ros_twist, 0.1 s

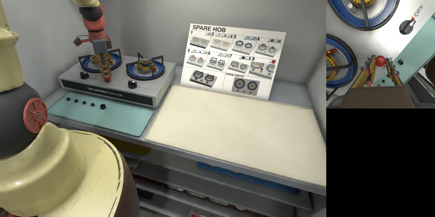R 571 132 918, -1 1 -100, -85 -52 0, 30. Base. Camera -120 -295 1381, 73 17 -66, 22 -98 -1

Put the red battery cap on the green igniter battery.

twist: {linear: {x: 0.001, y: 0.003, z: -0.001}, angular: {x: -0.02, y: -0.01, z: -2.10}}
gripper: {position: 0.021}
cmd_vel: {linear: {x: 0.000, y: 0.000}, angular: {z: 0.00}}
